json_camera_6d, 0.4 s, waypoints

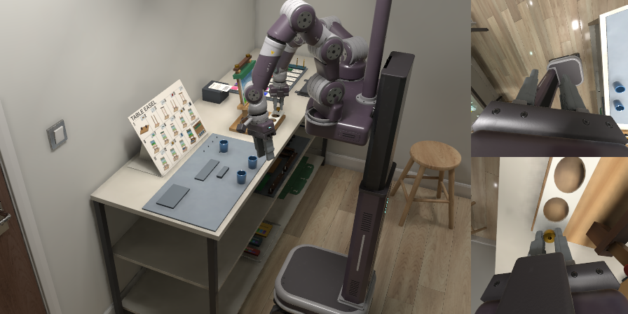R 220 -257 2615, 0 83 56, -99 6 -9, 21. L 103 -8 1721, 19 90 38, -57 -21 79, 40. Base. Camera 2112, 0 -83 -56
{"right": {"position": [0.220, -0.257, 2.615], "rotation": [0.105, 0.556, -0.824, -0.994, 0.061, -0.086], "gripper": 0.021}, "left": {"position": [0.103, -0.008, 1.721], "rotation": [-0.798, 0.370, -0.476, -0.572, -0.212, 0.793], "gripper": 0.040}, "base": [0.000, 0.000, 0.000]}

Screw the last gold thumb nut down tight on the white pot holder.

{"right": {"position": [0.222, -0.258, 2.613], "rotation": [0.105, 0.557, -0.824, -0.994, 0.061, -0.086], "gripper": 0.000}, "left": {"position": [0.103, -0.008, 1.720], "rotation": [-0.798, 0.370, -0.476, -0.572, -0.213, 0.792], "gripper": 0.040}, "base": [0.000, 0.000, 0.000]}
